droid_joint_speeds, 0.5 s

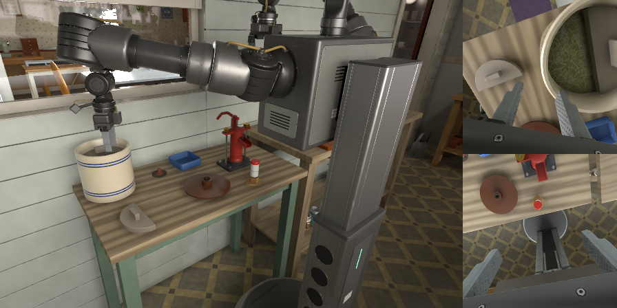R joints 141 6 -89 118 -66 47 -147, 316 -13 497, 0 0 -100, 0 -100 0, 110. L joints 112 59 -124 93 -74 10 2, 499 500 232, 1 0 -100, 86 -51 1, 46. Torso joints 821. Base. Camera -436 725 617, 71 -57 -42, -61 -79 3

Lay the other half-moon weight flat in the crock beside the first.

[0.00, 0.00, 0.00, 0.00, 0.00, 0.00, 0.00, 0.00, -0.24, 0.43, -0.09, 0.59, 0.24, -0.46, -1.21, 0.59, 0.001, 0.000, 0.000, 0.000]
